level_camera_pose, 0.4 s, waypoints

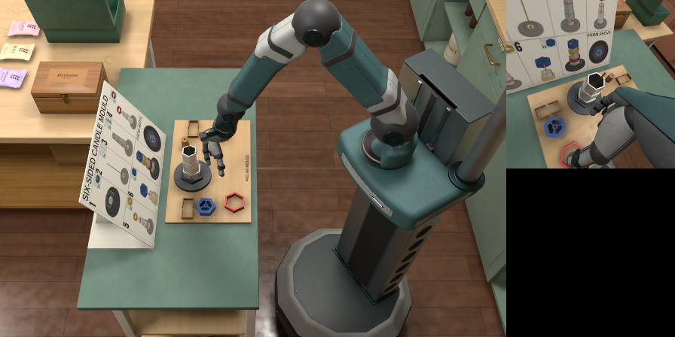R -90 1262 881, 8 86 -50, -48 47 74, 49, tips 16 3 125, 15 91 126, 6 44 74. Base. Camera 1418, 1 82 57, 100 -2 0
R478816470508586450452547574049t500500500i500500500m500500500 B500500500

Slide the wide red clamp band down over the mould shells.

R484825466512595471417526550049
